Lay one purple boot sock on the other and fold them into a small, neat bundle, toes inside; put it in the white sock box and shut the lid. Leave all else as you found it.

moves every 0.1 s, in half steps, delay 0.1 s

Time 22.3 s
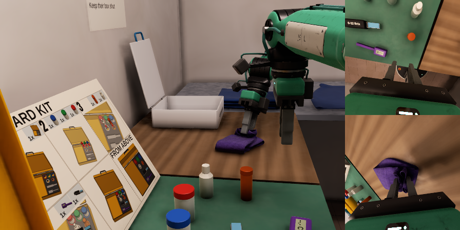C516 R555594508472591469561542567022e620537603 L554563413500600500522500597034e566514321

R534492533526500474500
R534478533530500472512
R518464520530498474500
R500454500526494476505
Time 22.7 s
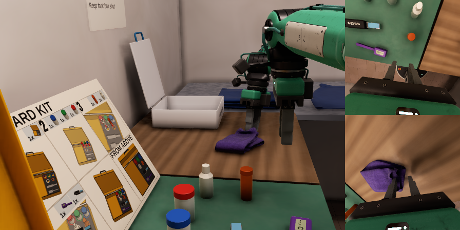C516 R561591515491599491566513574034e613529600 L554563413500600500522500597034e566514321

R472456474522488480500
R451468453520482484505e407462421
R437486441520478486500
R433496437518476488504
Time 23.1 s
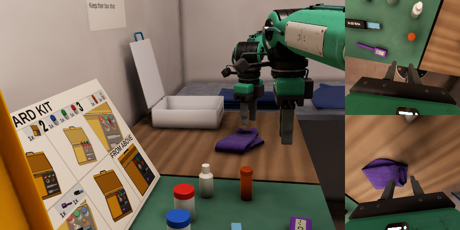C516 R553584509503600505559494580044e595521584 L553563413500600500522500597034e566514321

R439506437514478490500
R449512445512484492500
R467516462508490496500
R482514476
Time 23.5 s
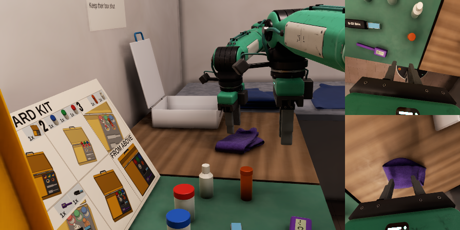C516 R540586496510598517546481587048e582522566 L553563413500600500522500597034e566514321

R494508490
hold
R502498500
hold
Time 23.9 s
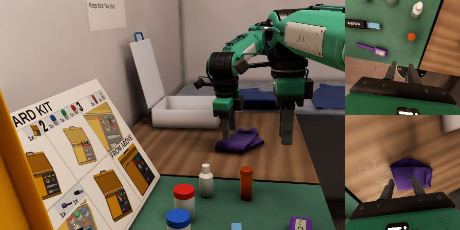C516 R538588493509598517545480587048e581523564 L553563413500600500522500597034e566514321

hold
hold
R502508500
R502522498
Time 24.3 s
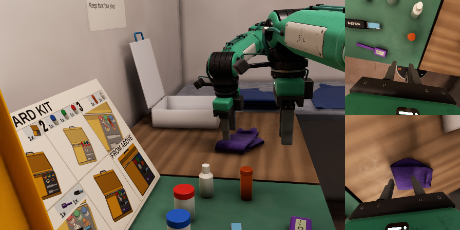C516 R538589493509598517545481587048e580523564 L553563413500600500522500597034e566514321

R502534498
R502540498
R504538500
R504530502
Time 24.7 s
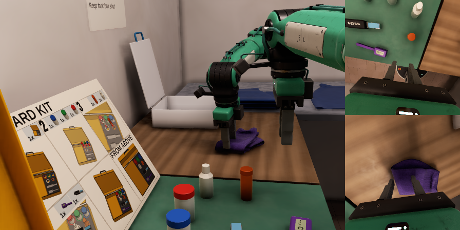C516 R539598493509598517545480587048e580528563 L553563413500600500522500597034e566514321

R502518504
R502510502
R504508502500502500500
hold
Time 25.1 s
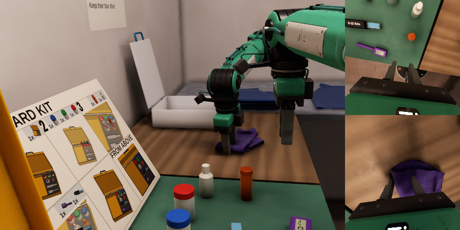C516 R539599493509598517546480587048e580530563 L554563413500600500522500597034e566514321

R504504504502500500490
R506504508504500498500
R508504512508500496487
R508504512510500494500
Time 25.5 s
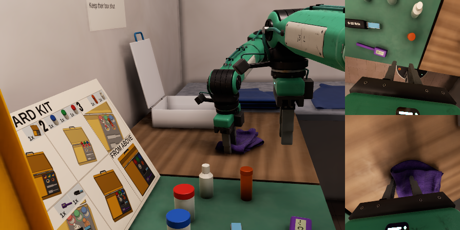C516 R539599494511597521546477586030e580529562 L554563413500600500522500597034e566514321

R508502510510500494490
R508502512508500494500
R508502512506500496490
R508500512502500500490
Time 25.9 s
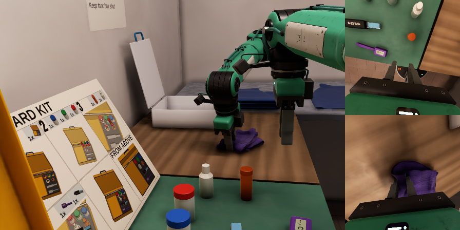C516 R540599496515595527544469584015e579528560 L553563413500600500522500597034e566514321

R508500512500500500493
R508502512500500500493
R506504508500500500495
R504504504500500500495
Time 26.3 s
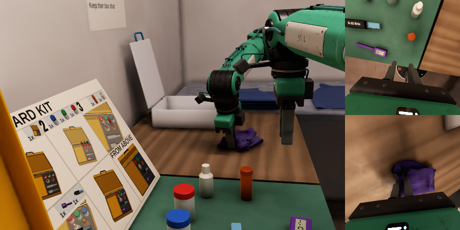C516 R541598497515595527544469584009e579528562 L554563413500600500522500597034e566514321

hold
R502506504
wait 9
R502492504496500502500
R504480506492500506500
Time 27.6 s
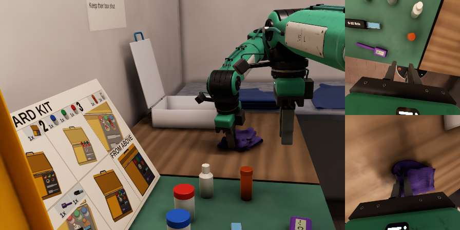C516 R541598498514595527544470584008e580528562 L553563413500600500522500597034e566514321

R506460508484502510500
R508438510478504512500
R510420514478508514500
R512412518480514514500e539468555
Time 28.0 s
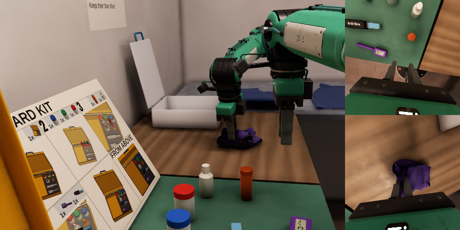C516 R542586500507599512549486586008e586524573 L553563413500600500522500597034e566514321

R510410524482522512500e541464553
R509412534486530508500e539464545
R501418550490538506500
R493428564494544504500
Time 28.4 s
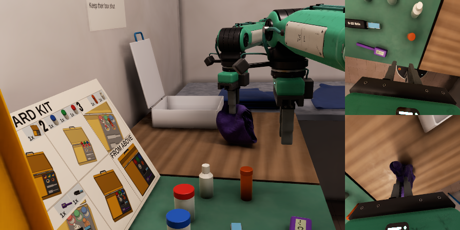C516 R543569505501600502564498577008e595516584 L553563413500600500522500597034e566514321

R485438576498548502500
R479448584500550500500
R475454590500552500500
R477462590500550500500
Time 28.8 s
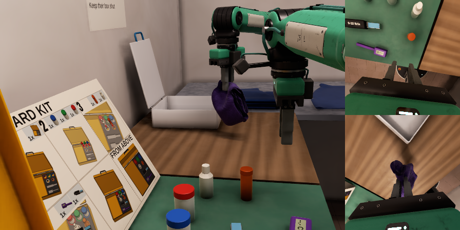C516 R538555525500600500590500544008e603511591 L553563413500600500522500597034e566514321

R477476594500548500500e530488522
R475486598500548500500
R473494600502548500500
R473500598502546500500
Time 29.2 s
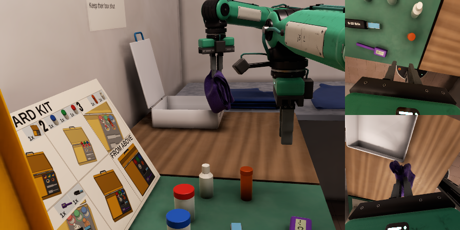C516 R533552543500600499599500514008e610510596 L553563413500600500522500597034e566514321

R473504600500542500500
R473506598500536500500
R475510592502528500500e506502504
R479512582502520502500e500504502
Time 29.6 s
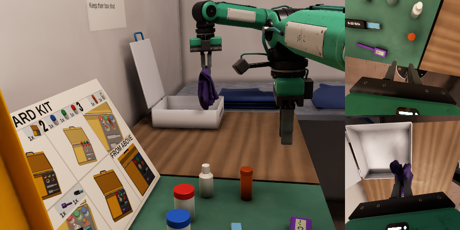C516 R526553564501600499599499484008e613511598 L553563413500600500522500597034e566514321

R485510558500510502500e498502500 L502498500
R491508536500506500500e496504498
R496502518
hold
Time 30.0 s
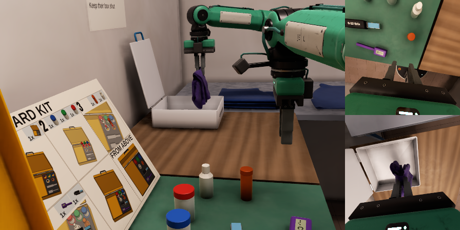C516 R523556575501600500597499476008e613512599 L553563413500600500522500597034e566514321

hold
hold
hold
hold
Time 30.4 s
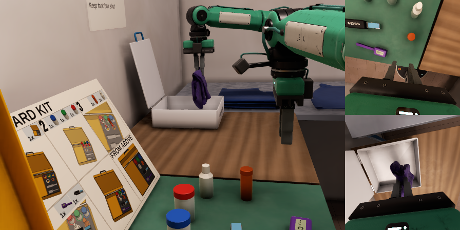C516 R523556575500600500597500476008e613512599 L553563413500600500522500597034e566514321

R502498498
hold
hold
hold
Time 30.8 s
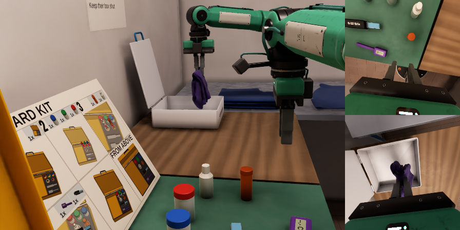C516 R523556575500600500597500476008e613512598 L553563413500600500522500597034e566514321

hold
hold
hold
hold
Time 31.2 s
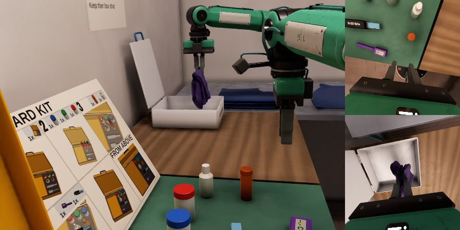C516 R523556575500600500597500476008e613512598 L553563413500600500522500597034e566514321

hold
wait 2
R504512498
R504530498
R508556498498500496500
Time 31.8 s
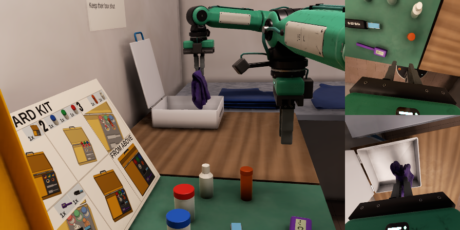C516 R523559575500600500597500476008e613514599 L553563413500600500522500597034e566514321

R508576498498500490500
R498582500496500484500
R482576504494500478500
R466570507492500474500e421530439
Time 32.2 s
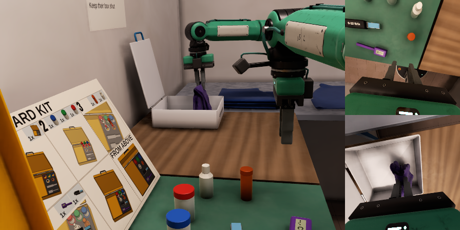C516 R523574575510600498597490477008e607522595 L554563413500600500522500597034e566514321

R454562509494500474500
R454556509496500482500
R460556509498500488504
R470548510500500496500
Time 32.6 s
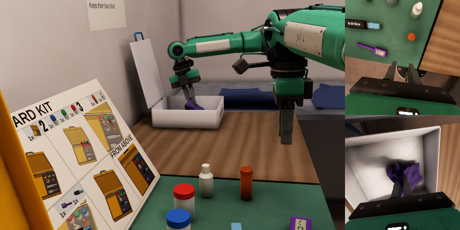C516 R512588577526596493594473478008e590529579 L553563413500600500522500597034e566514321

R476538508502500504508
R482522508504500510500
R484510506504500512511
R482504506504500516500
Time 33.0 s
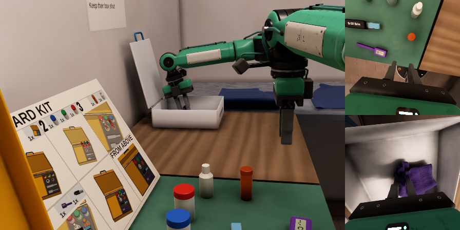C516 R507595579524597494594476477029e587532574 L553563413500600500522500597034e566514321

R480498506504500520500
R478484506506500524500
R478468508508500524503
R484438506506500520500e518464522
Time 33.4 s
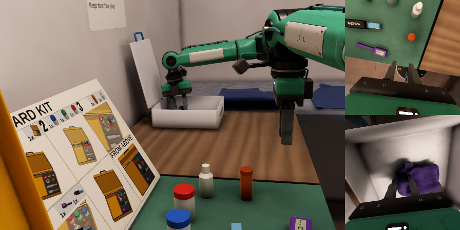C516 R501592580507600499597493477034e591530580 L553563413500600500522500597034e566514321

R492412502504500516500e518454520
R494396502504500518500e522452522
R492392502504500522500e524452522
R488388506506500526500e524450520
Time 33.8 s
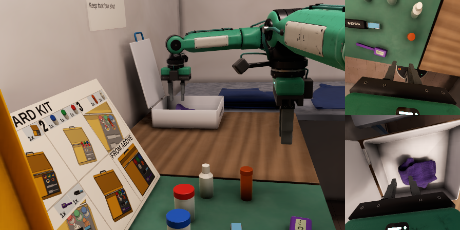C516 R499575580495600502597505477034e597519586 L553563413500600500522500597034e566514321

R486386506508500530500e526452520
R486386504508500532500e530458520
R484384504507500534500e526458516
R484388506508500532500
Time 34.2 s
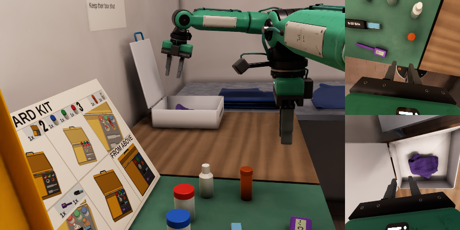C516 R495550581472596507593529478034e604508591 L553563413500600500522500597034e566514321

R484388506508500532497
R476388508509500536500
R466392509509500540500e514472502
R448400513511500546500
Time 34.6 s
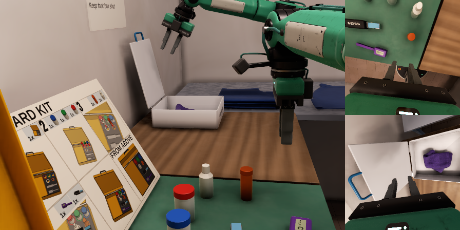C516 R490526583449585513583553480031e608502592 L553563413500600500522500597034e566514321

R434410517513500550500
R430436519511500546500
R434464517507500536500
R452488513504500520500
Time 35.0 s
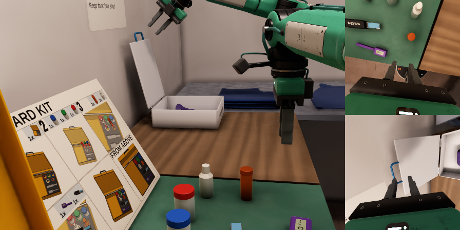C516 R476510586424562518560578486031e606502591 L553563413500600500522500597034e566514321

R474504508502500508500
R490506504
Re494496494
hold
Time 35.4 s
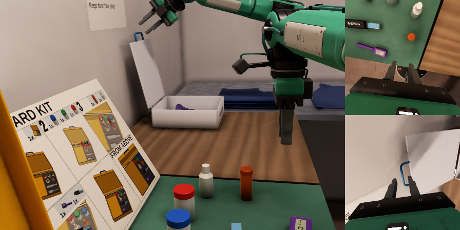C516 R470510588420557519555582487031e604503589 L553563413500600500522500597034e566514321

hold
R494506502
R482514504500500500494
R472522506
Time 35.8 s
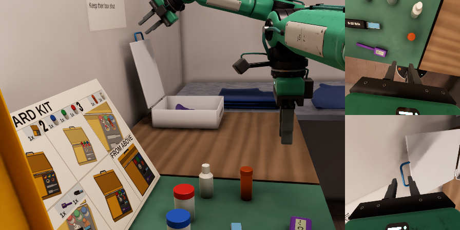C516 R469511588420557519555582487031e602503588 L554563413500600500522500597034e566514321

R470524508500502500475
R476518508
R486510504
R496510502
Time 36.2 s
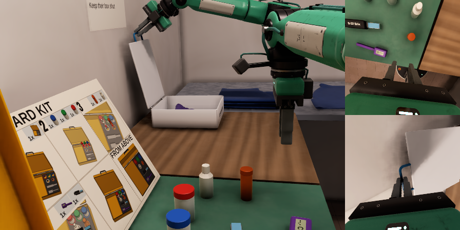C516 R463514589420557520555582486007e597505584 L553563413500600500522500597034e566514321

R500508502
hold
hold
hold
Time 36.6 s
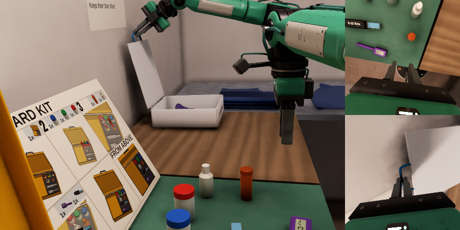C516 R462515589420556520555583486007e597505583 L553563413500600500522500597034e566514321

hold
R518506496500498496500
R536502493500498494500
R564502487500498492500
R586504483500498492500e563492553
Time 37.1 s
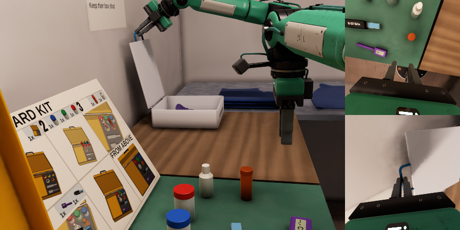C516 R467513588420557519556582486007e603505589 L553563413500600500522500597034e566514321

R600510479500498492500e569492555
R606518478500500490500e571496551
R602530478500500490500e567504545
R602538478500500490500e569512543
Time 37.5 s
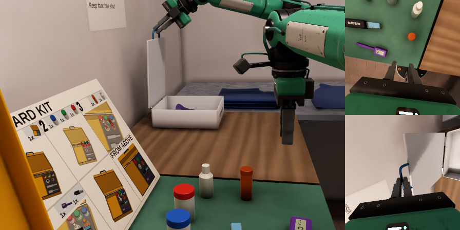C516 R488513583422559518558580486007e620503601 L554563413500600500522500597034e566514321

R598548479500500490500e563516537
R596556479500500490500e567518535
R592566481498500490500e560522529
R586572483498500490500e560526527
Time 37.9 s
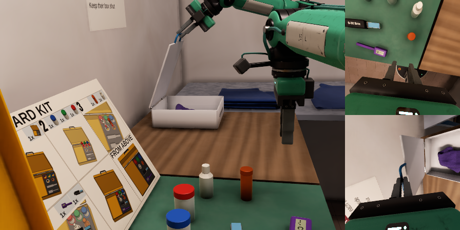C516 R510520578424562518560579486007e635507609 L554563413500600500522500597034e566514321

R580580483500498490500e556526523
R578582485500500492500
R574588485500500492500
R566590487500500492500
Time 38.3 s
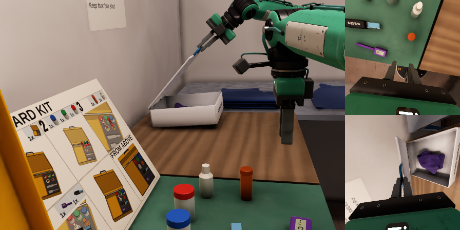C516 R529537573427566517564575485007e647513613 L554563413500600500522500597034e566514321

R558594489
R552598491500500494500e538530511
R544600493498500494500e532526508
R538600495e520528502
